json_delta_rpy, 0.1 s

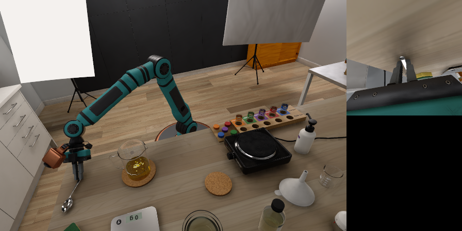R 509 -678 916, 62 -16 -77, 25 97 0, 11. Base. Camera 1167 -327 1603, -79 17 -59, 28 95 -12

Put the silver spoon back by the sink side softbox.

{"arm": {"position": {"x": 0.6, "y": 0.2, "z": 10.3}, "grip": 0.00}}
